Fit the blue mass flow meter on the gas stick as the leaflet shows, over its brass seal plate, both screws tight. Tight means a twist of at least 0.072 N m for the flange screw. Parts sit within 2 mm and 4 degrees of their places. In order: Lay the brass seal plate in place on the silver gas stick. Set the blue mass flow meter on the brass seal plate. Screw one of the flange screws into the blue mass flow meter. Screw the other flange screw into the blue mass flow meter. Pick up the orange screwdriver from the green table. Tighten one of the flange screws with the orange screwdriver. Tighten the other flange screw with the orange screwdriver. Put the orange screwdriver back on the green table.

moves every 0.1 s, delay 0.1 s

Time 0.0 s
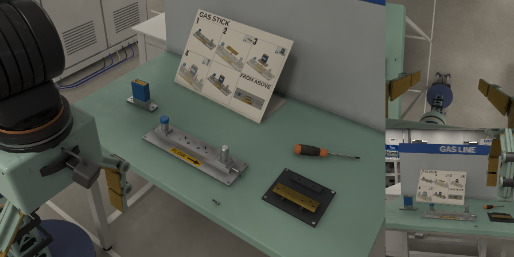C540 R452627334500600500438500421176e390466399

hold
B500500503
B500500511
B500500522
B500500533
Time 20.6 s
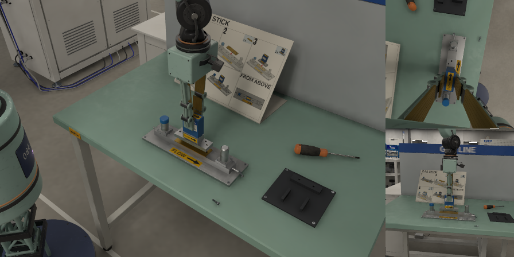C540 R499669468500600500439500421029e440482465

R500503500500500501500
R500503500
R500503500
R500503500500500499500
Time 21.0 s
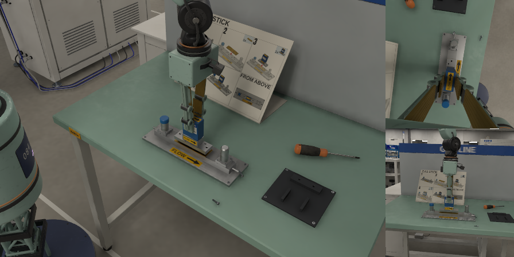C540 R499671468499600500439499421029e442484465

R500503500
R500501500
hold
hold
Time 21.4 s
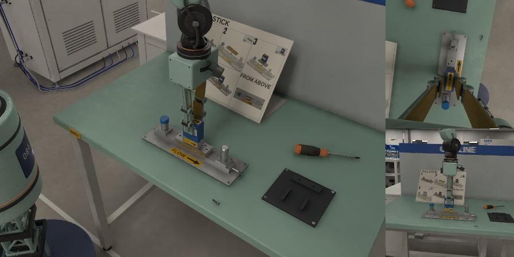C540 R499673468500600500439500421029e443485465

R500498500
hold
hold
hold
R500500500500500500514
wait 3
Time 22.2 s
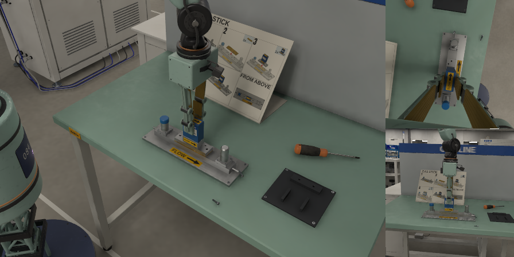C540 R499673468500600500439500421034e443484465

hold
hold
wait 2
R500492500
R500484499
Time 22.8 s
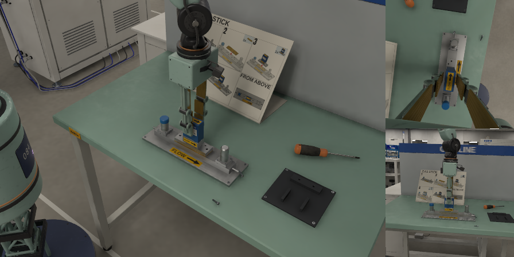C540 R499673468500600500439500421044e443485465

R501475498500501500500
R506472495
R518477487500502500500
R530486478500503501500
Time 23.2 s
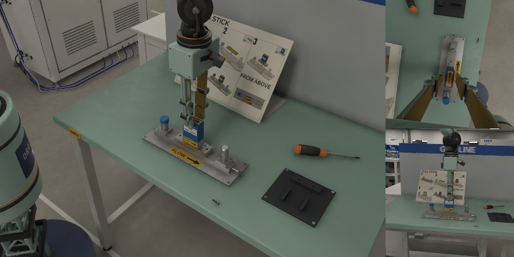C540 R500663467500600500438500422044e436479464

R541495470500503501500
R546499466500503500500
R548501463500503500500
R549503463499503499500
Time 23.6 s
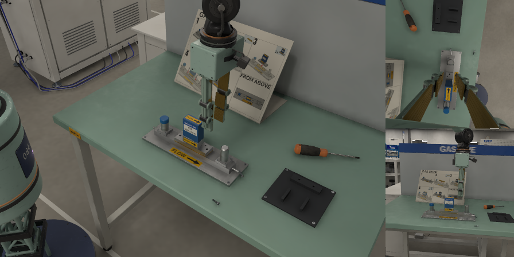C540 R518659454499600501434500425044e445486454

R547510465499503499500
R541521469499504498500
R526541480498504498500
R509554492498503497500
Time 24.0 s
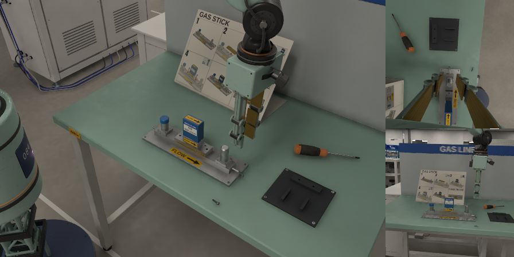C540 R536663441498600501431499428044e454495448

R501555500498503497500
R499546501
R499532501499501497500
R500519500
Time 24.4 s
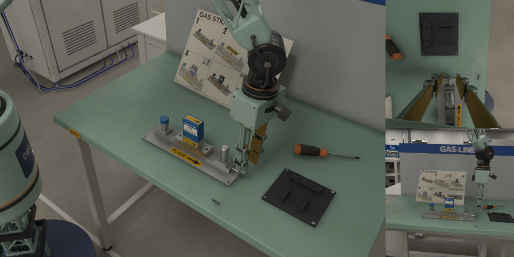C540 R538685439498600500428499431044e466508446

R500509500
hold
R499502500
hold
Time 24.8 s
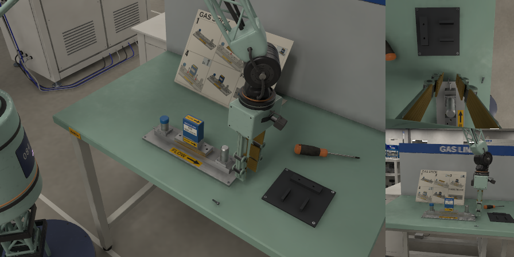C540 R538691439500600500428500431044e468511446

hold
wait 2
R500500501500500500474
hold
R500500500
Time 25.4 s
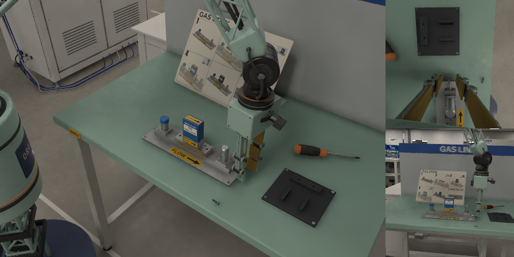C540 R538691439500600500428500431044e468511446

hold
hold
hold
hold
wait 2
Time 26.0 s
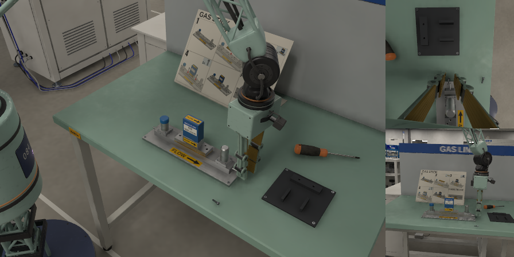C540 R538691439500600500428500431022e468511446

hold
R500503500
R500509500
R501513500
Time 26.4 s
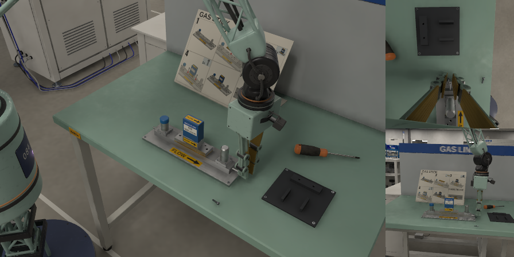C540 R538692439500600500428500431018e469512446

R501512500
R500509500
R500508500500500500500
R500506500
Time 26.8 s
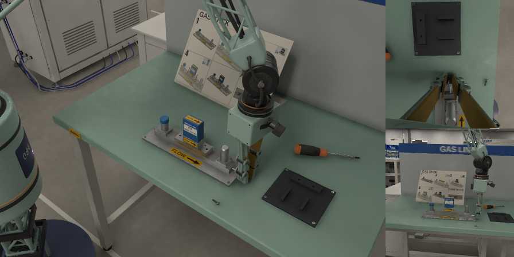C540 R538696439500600500428500431018e471514446

hold
hold
R500501500500500500489
hold
hold
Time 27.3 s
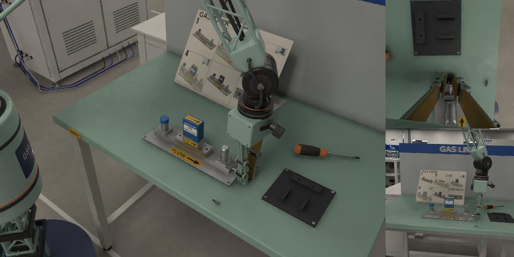C540 R538697439500600500428500431018e472515446

hold
hold
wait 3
R504499497
R508499494
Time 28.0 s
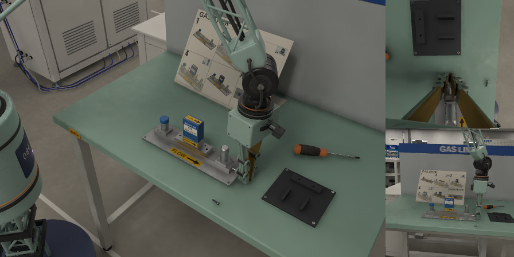C540 R538698439500600500428500431008e472516445

R511499491
R512500491
R511501492
R509502493
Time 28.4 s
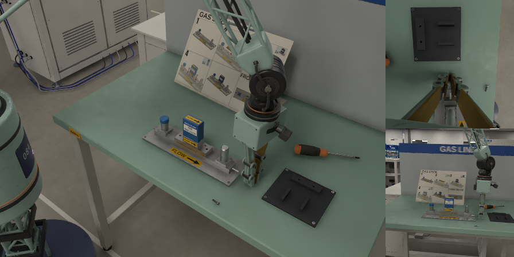C540 R543697435499600500428500431008e473518443

R505501496
hold
hold
hold
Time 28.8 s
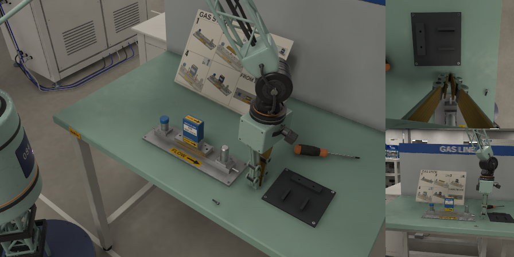C540 R545698434500600500428500431008e474519442

R500500500500500500512
hold
hold
hold
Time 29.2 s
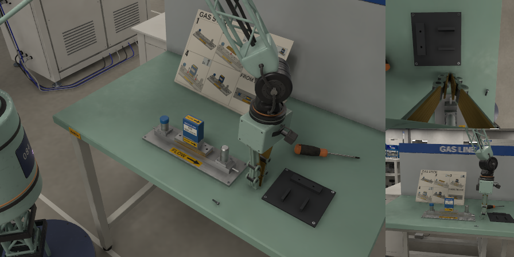C540 R545697434500600500428500431013e474519442

hold
hold
hold
R500501500500501500500
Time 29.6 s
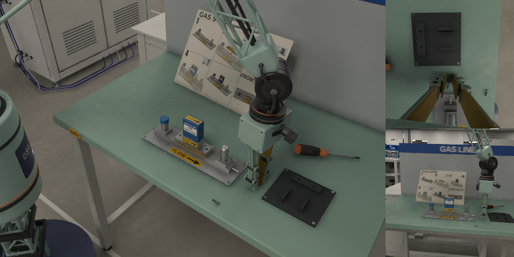C540 R545697434500600500428500431020e474519442

R498500501500506500500
R496500501500511500500
R496501502500512500500
R497501502500510500500
